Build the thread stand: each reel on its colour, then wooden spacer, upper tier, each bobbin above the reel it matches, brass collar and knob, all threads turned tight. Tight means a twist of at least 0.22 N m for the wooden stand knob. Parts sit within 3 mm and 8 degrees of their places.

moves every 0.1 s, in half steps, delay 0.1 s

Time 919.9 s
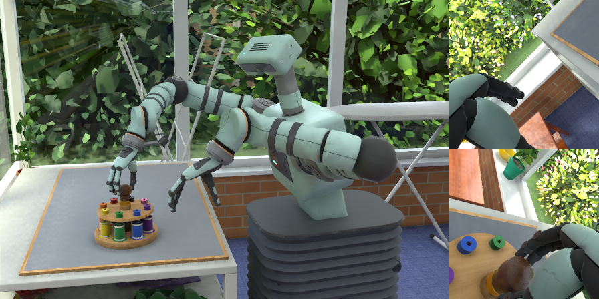C515 R433626604500600501452501412042t512512604i520566605m505566605e459573696 L487611534500600500597500525080t513510603i518411604m503410605e579578514

R502498501499416497500t500505500i500495500m500495500
R502498501498434499500t500505500
R501498503498462499500t500505500i500495500m500495500
R502498505500492500500i499498500m500499500
R503498503502526501500t501516497i499493499m500494498
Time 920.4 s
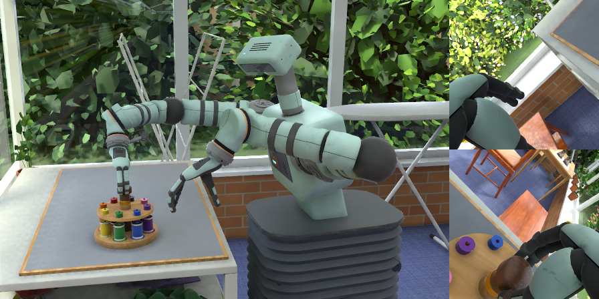C515 R432626604501600500519499402035t513515605i521562605m505562605e457587692 L487611534500600500597500525080t513510603i518411604m503410605e579578514

R501498503500554500500t502526492i498488497m500489496e502466524
R501498504499578502500t503527492i498487497m500488496
R501498503500596500500t503527492i498486497m500487496
R502498501500602500500t503525493
R502498501500602500500t503524493i499487497m499488496
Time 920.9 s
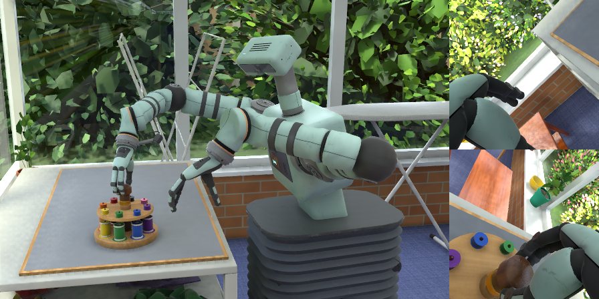C515 R433626604500600500463500407032t512517604i520562605m505561605e458575697 L487610534500600500597500525080t513510603i518411604m503410605e579578514

R501498503498604499500t503522494i499489498m499489497
R501498503500604500500t503520495i499490498m500490497
R501498503502604501500t503518496i498491498m500491498
R501498503501604503500t502517496m500492498
R501498503501604503500t502516496i498492498
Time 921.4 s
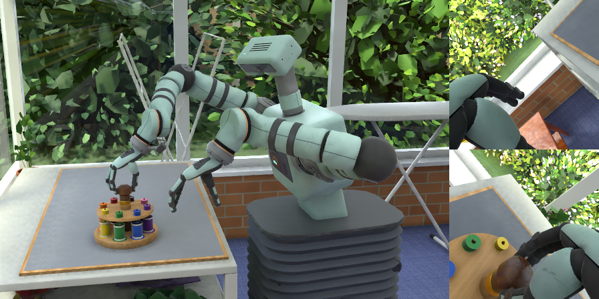C515 R433626604501600500402501479032t512517605i521561605m505561605e467558680 L487611534500600500597500525080t513510603i518411604m503410605e579578514

R501498503500602500500m500493498
R502496501500588500500
R502496501500566500500t502520496i499492499m500493498
R504496501500536500500t503522495i499491499m500492498
Ri499491498
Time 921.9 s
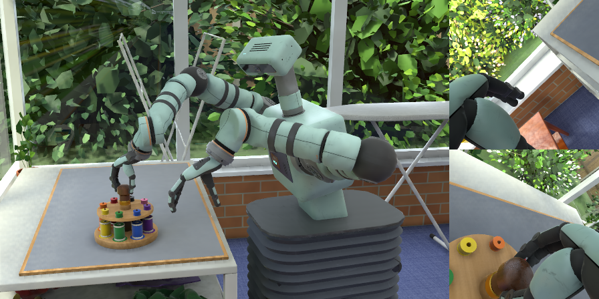C515 R432626604500600500420500560033t511515604i520560605m505560605e478559657 L487611534500600500597500525080t513510603i518411604m503410605e579578514

R503498503500502500500t505521495m500491497
Rt505519495i499492498m500492497
Rt504519496
Rt503514497i499494499m500494498
R501496503500496500500t501505500i500498500m500498500
